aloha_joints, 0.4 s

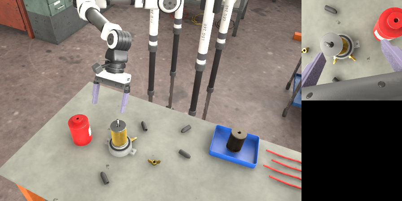R joints 47 95 -91 117 -111 72 62, 771 109 180, 47 11 -87, 21 -98 0, 99. Torso joints 681. Camera 1217 595 808, -60 -41 -68, -58 81 2
[0.827, 1.652, -1.583, 2.048, -1.945, 1.260, 1.083, 0.90, 0.681]

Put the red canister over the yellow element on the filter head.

[0.900, 1.604, -1.650, 1.909, -1.997, 1.214, 1.050, 0.90, 0.681]
